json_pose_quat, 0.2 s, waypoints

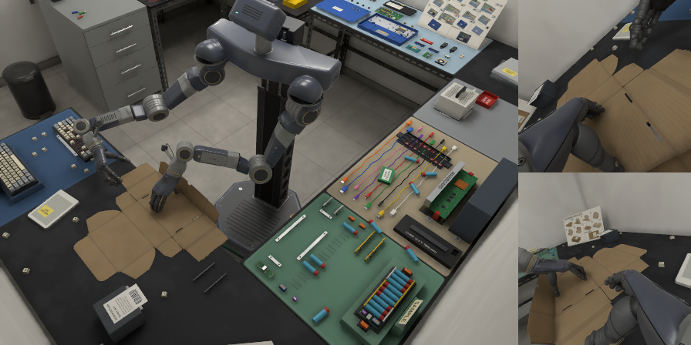R 514 -351 851, -37 71 -60, 88 47 2, 96, tips 15 -9 123, 21 102 125, 4 103 125, -12 103 122, -28 101 104. L 501 -148 796, 1 0 -100, -98 22 -1, 96, tips 15 10 124, 21 -103 125, 4 -103 125, -13 -104 122, -27 -99 105. Base. Camera 1137 667 2075, -57 -34 -75, -54 84 3
{"right": {"position": [0.514, -0.351, 0.851], "rotation": [0.380, -0.454, -0.770, -0.239], "gripper": 0.096, "thumb": [0.015, -0.009, 0.123], "index": [0.021, 0.102, 0.125], "middle": [0.004, 0.103, 0.125], "ring": [-0.012, 0.103, 0.122], "little": [-0.028, 0.101, 0.104]}, "left": {"position": [0.501, -0.148, 0.796], "rotation": [0.006, -0.625, 0.781, -0.004], "gripper": 0.096, "thumb": [0.015, 0.010, 0.124], "index": [0.021, -0.103, 0.125], "middle": [0.004, -0.103, 0.125], "ring": [-0.013, -0.104, 0.122], "little": [-0.027, -0.099, 0.105]}, "base": [0.000, 0.000, 0.000]}

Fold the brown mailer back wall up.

{"right": {"position": [0.518, -0.356, 0.852], "rotation": [0.423, -0.485, -0.718, -0.266], "gripper": 0.095, "thumb": [0.015, -0.008, 0.124], "index": [0.021, 0.103, 0.125], "little": [-0.028, 0.102, 0.104]}, "left": {"position": [0.500, -0.148, 0.793], "rotation": [0.004, -0.624, 0.781, 0.000], "ring": [-0.012, -0.104, 0.122], "little": [-0.028, -0.103, 0.103]}}
